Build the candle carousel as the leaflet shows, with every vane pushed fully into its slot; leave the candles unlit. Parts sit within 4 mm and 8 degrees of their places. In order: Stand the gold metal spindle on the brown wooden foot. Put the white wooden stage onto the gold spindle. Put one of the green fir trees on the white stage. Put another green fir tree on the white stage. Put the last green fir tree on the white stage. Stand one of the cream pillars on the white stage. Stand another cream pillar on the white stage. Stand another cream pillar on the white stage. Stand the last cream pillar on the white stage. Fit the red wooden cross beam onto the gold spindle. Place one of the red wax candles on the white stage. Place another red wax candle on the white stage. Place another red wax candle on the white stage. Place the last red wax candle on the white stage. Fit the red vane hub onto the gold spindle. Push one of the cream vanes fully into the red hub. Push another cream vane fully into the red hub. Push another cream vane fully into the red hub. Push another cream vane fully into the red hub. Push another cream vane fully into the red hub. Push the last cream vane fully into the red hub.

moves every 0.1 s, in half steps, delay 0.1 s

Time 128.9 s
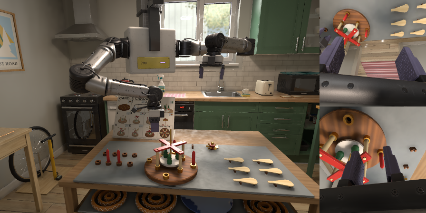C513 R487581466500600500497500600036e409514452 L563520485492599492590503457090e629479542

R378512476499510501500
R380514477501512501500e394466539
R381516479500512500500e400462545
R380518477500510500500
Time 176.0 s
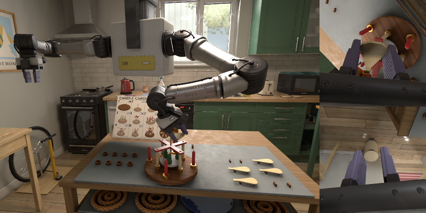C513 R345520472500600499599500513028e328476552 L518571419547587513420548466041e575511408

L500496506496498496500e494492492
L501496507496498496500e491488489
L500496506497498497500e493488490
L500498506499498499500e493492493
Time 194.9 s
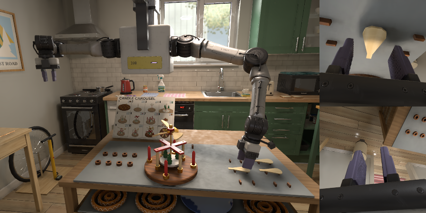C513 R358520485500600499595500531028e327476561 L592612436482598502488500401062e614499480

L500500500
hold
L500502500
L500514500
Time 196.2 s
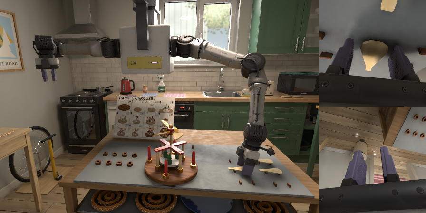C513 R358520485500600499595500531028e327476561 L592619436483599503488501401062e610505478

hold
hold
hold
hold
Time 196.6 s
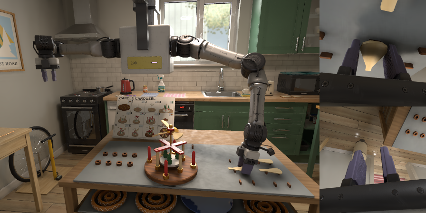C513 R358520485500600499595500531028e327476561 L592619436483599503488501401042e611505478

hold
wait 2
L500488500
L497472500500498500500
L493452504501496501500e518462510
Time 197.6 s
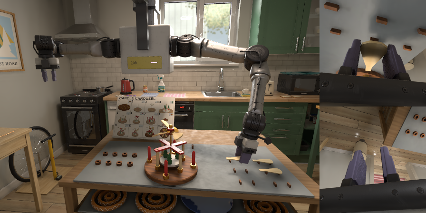C513 R358520485500600499595500531028e327476561 L587605439481598505499505400041e616494482

L419414552528454505500
L411422556527456504500
L406432559528460503500
L402442560527464501500
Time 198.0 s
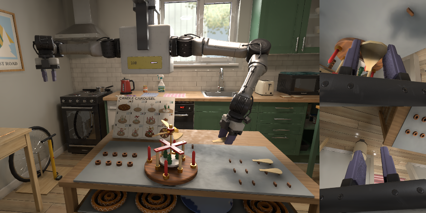C513 R358520485500600499595500531028e327476561 L570586450475595517532524408041e621487489

L399448563525466500500
L396454563525464500500e490498476
L394458553527464498500
L404468529525468497500
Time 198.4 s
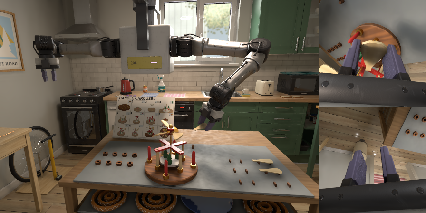C513 R358520485500600500595500531028e327476561 L548575464469591527555540427041e620487487

L421482509523472497500
L446492495516482498500
L466500486507492499500
L479504485
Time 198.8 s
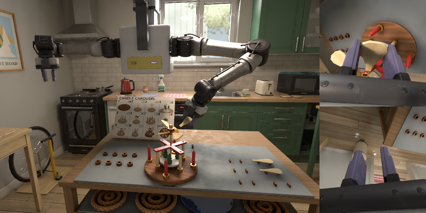C513 R358520485500600500595500531028e327476561 L531570467465587534569548446041e614489477

L484504485
L491502489
hold
hold
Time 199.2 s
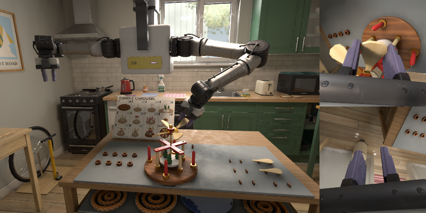C513 R358520485500600499595500531028e327476561 L528570464465587535570549448041e611491472

hold
L499498499501500501500
L497498497504500501500
L496498496
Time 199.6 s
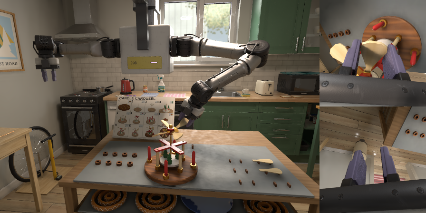C513 R358520485500600499595500531028e327476561 L527570464465587535569550448041e611491472

L494500494
L497502494
L497502494
L493502493
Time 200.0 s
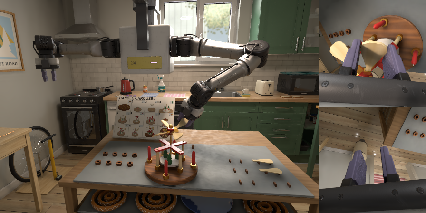C513 R358520485500600499595500531028e327476561 L526570463465586536569550448041e610491471

L490504490499500501500
L490504490
L491502492499500501500
L491502492
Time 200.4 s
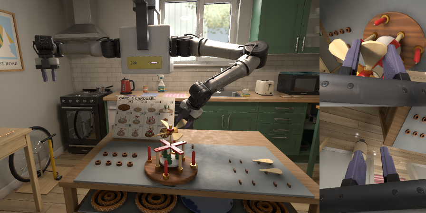C513 R358520485500600499595500531028e327476561 L524571461464586536569550448041e608492469

L490504490499500501500
L490504490e491500489
L491502492499500501500e490496487
L500502497e496498496
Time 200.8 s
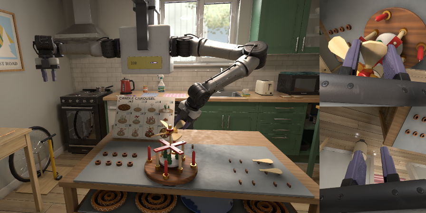C513 R358520485500600500595500531028e327476561 L522572459463586535569550448041e607492467

L504502504
L507502507
L507500507
hold
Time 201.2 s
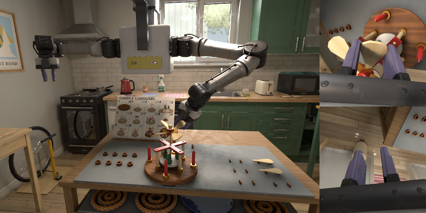C513 R358520485500600499595500531028e327476561 L523572460463586535568550447041e607492468

L500500503
hold
hold
L500500500500500500511
hold
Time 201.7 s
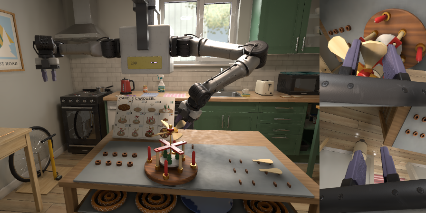C513 R358520485500600499595500531028e327476561 L523572460463586535568550447041e607492468

hold
hold
hold
hold
L507482490
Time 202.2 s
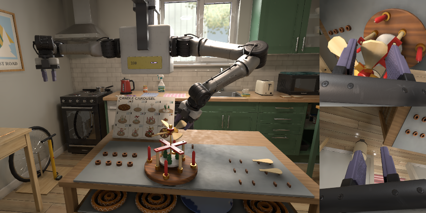C513 R358520485500600499595500531028e327476561 L523572460463586535569550447052e607492468

L515464479497502500510
L541460470490512502500
L570468468483522503500
L600492469480526503500
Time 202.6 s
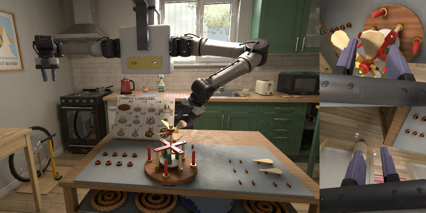C513 R358520485500600499595500531028e327476561 L528566456464587533566549443055e611489471

L616516473479526502500
L621528476479528502500
L621532476479528502500
L623536478480528500500
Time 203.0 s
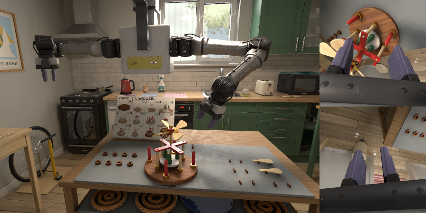C513 R358520485500600499595500531028e327476561 L552567450468591526551540424062e620485485

L621538479482526499500
L620540478482526499500
L619542476482526499500
L619546476483528497500
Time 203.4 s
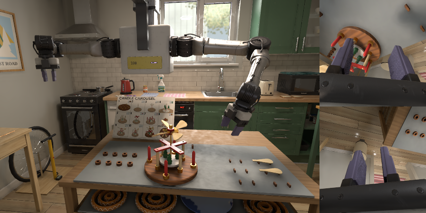C513 R358520485500600499595500531028e327476561 L579576445472594519534528410062e623484494

L616552476482530496500
L610560473482530496500e490512476
L604568473482528496500
L593578468482528496500
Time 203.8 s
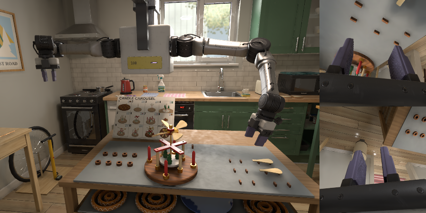C513 R358520485500600499595500531028e327476561 L604587439477597512514515402062e623486493

L580586472483530495500
L559578477484526493500
L541564484489520494500
L523552491
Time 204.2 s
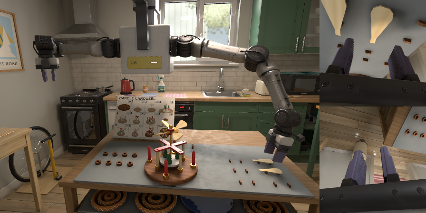C513 R358520485500600500595500531028e327476561 L622604433481598504493503400062e616497484

L507542496
L497526497499500499500
hold
hold
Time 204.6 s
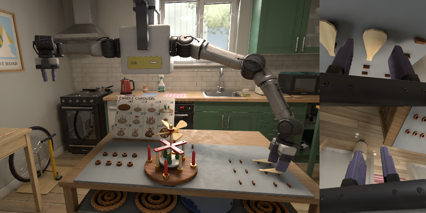C513 R358520485500600500595500531028e327476561 L625613432482598502488500401062e612506481

hold
L500516500
L501530499
L499532499
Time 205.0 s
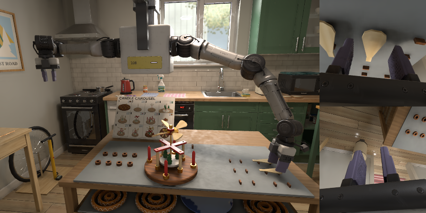C513 R358520485500600499595500531028e327476561 L625614432483598502489500401062e611507480

L499522501e486520489
L500512500
hold
hold
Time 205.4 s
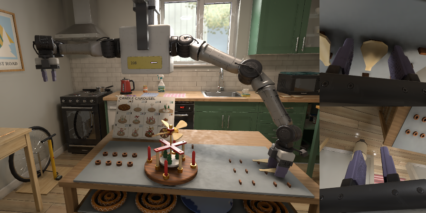C513 R358520485500600499595500531028e327476561 L625619432483598502489500401062e608512478

L500500500500500500469
hold
hold
hold
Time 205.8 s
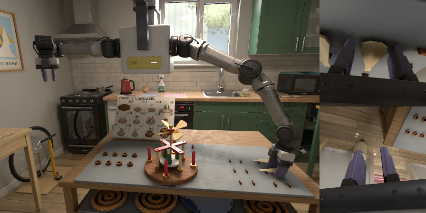C513 R358520485500600499595500531028e327476561 L625619432483598502489500401054e608512478

hold
hold
hold
hold
L500486500
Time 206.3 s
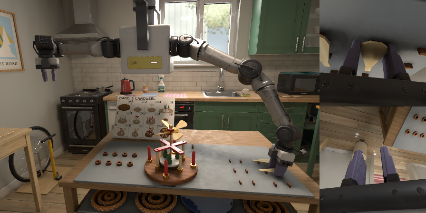C513 R358520485500600499595500531028e327476561 L625619432483598502489500401041e608512478

L500470500
L496450499501502499500
L483434500506502497500
L456422502514500494500
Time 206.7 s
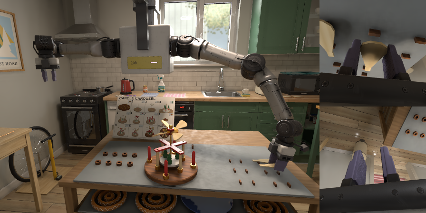C513 R358520485500600499595500531028e327476561 L624611432484599503488501401041e612506480

L429418504520502491500
L407426504521502490500e511444497
L393436504520502488500
L385444503518502490500
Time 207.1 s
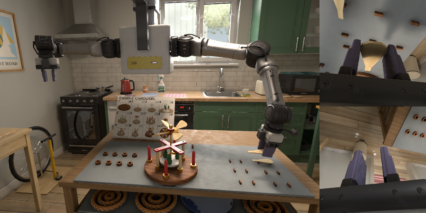C513 R358520485500600500595500531028e327476561 L608594433491598516488515402041e617491482

L384448504517502491500
L383450505515502493500
L380452505515502493500e473486454
L381454507517502491500
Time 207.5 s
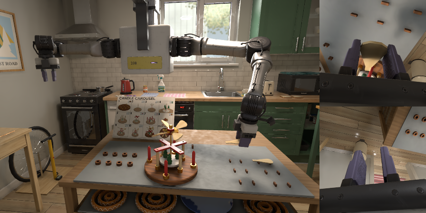C513 R358520485500600500595500531028e327476561 L582583434498596527488527404041e615487478

L381456507517502491500
L378462510518502490500
L381466513520502488500
L395472512518502490500e437496436
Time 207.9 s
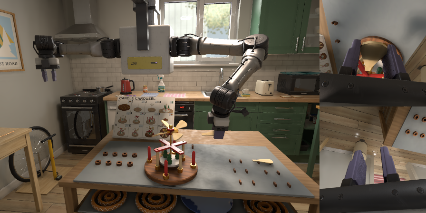C513 R358520485500600500595500531028e327476561 L556574436507592539489539409041e606485465

L414480511515502493500e441496445
L441490509510500496500
L462498507506500497500
L473502507
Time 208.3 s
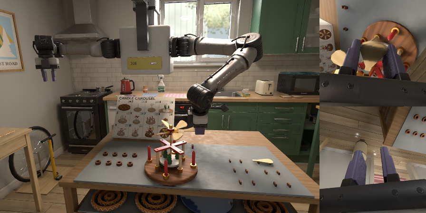C513 R358520485500600499595500531028e327476561 L539570438512587547490548413041e593485453

L477504503
L487502502
hold
hold
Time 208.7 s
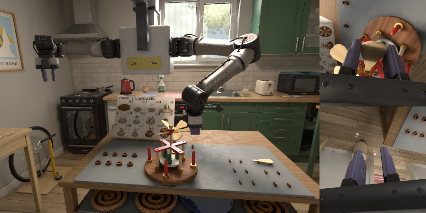C513 R358520485500600499595500531028e327476561 L536570439512587548491549413041e590486451

hold
L496504499501500501500
L494506497
L493504499
L493500501
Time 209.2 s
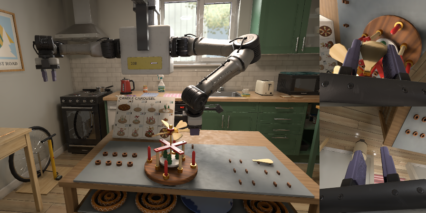C513 R358520485500600499595500531028e327476561 L535571439511587549490550414041e589487450

L493500501
L493502501
L492502503
L489502503
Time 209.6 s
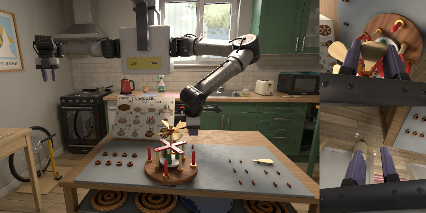C513 R358520485500600499595500531028e327476561 L533571439511587548490550414041e589487450

L487502504
L487502504
L487502504
L486502503
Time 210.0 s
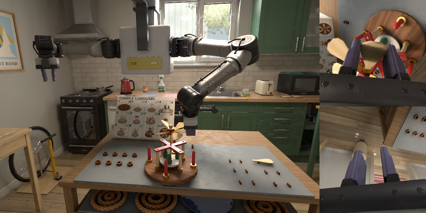C513 R358520485500600499595500531028e327476561 L531572440512587548490550414041e587488449

L487502504
L489500506
L496500501
L504502499
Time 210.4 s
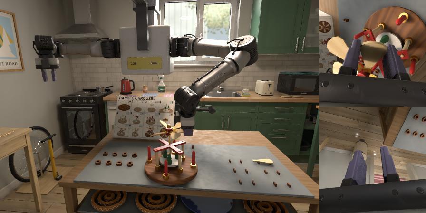C513 R358520485500600499595500531028e327476561 L528572441511587548490550414041e586489448

L507502499
L507502499499500499500
hold
L503500500
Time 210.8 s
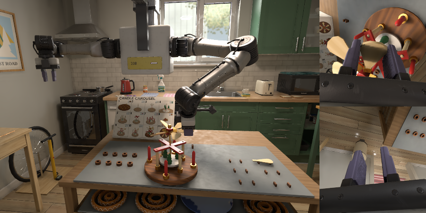C513 R358520485500600499595500531028e327476561 L529572440512587548490549414041e586489448

hold
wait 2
L500500500500500500511
hold
hold
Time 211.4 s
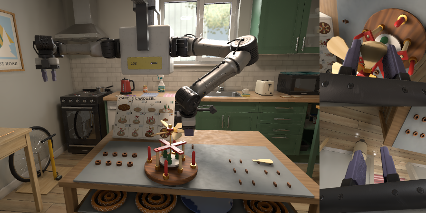C513 R358520485500600499595500531028e327476561 L529572440512587548490549413041e586489448

hold
hold
hold
hold
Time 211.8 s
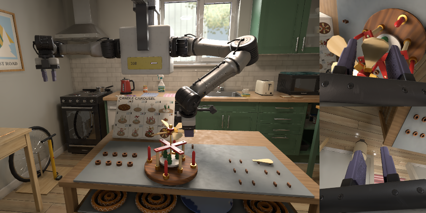C513 R358520485500600499595500531028e327476561 L530572441512587548490549413052e586489448

hold
L493482490
L493464482499500501510e500476497
L522460483492500506500e527468515
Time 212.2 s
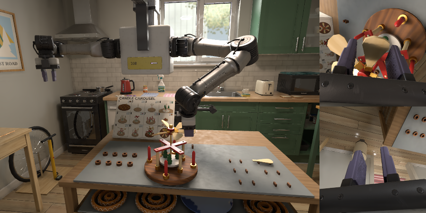C513 R358520485500600500595500531028e327476561 L529571440512587548490549413052e586488448

L561470492486498509500
L595494509486498509500
L613514521487498507500
L622526530492498506500
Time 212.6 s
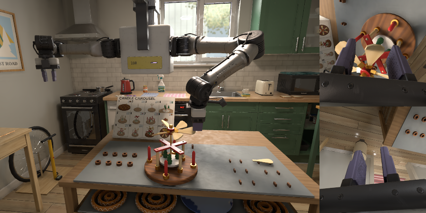C513 R358520485500600499595500531028e327476561 L541565438507591540489541409060e598483457

L623528531493500504500
L622530530493500504500e560494584
L621530528493500504500
L621534528493498504500
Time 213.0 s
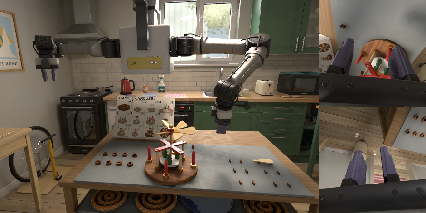C513 R358520485500600499595500531028e327476561 L568571444502594535488535407062e615482476

L619538530492498503500
L618542526492500503500
L615548523489500506500
L611560519483498509500
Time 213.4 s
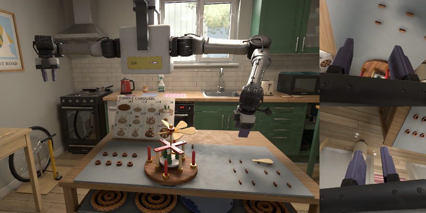C513 R358520485500600499595500531028e327476561 L594579450499596529487529405062e623483493

L603570514480496512500
L592580506478496514500
L581588501475498514500
L564580498476498510500
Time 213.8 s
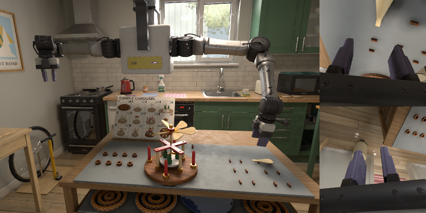C513 R358520485500600499595500531028e327476561 L617595454489598516487514402062e624485497

L544566498482498507500
L523554497490498504500
L507542499
L499524499
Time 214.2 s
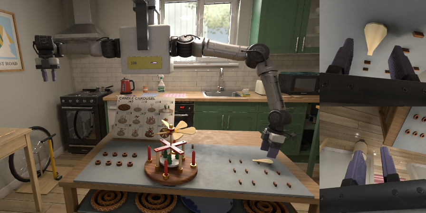C513 R358520485500600500595500531028e327476561 L628610453483598503488501401062e621494491

hold
hold
L500500500
L500504500
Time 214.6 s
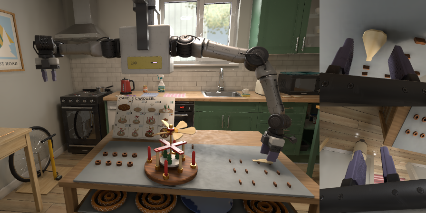C513 R358520485500600499595500531028e327476561 L628613453483598502488500401062e620496490

L499516499
L497528497
L496530499
L499522501
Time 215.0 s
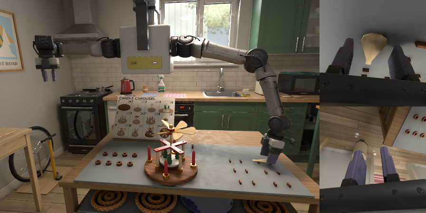C513 R358520485500600499595500531028e327476561 L628616453483598502488500401062e618499488

L501512501
hold
hold
L500500500500500500469
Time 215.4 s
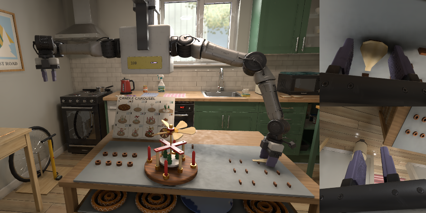C513 R358520485500600499595500531028e327476561 L628619453483598502489500401062e617502487

L500500500
hold
hold
hold
hold
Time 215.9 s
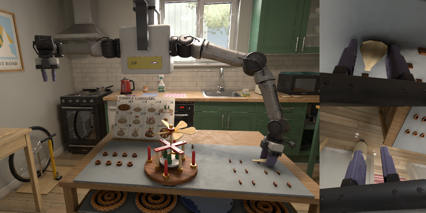C513 R358520485500600499595500531028e327476561 L628619453483598502489500401046e617502487

hold
hold
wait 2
L500486500
L499470499
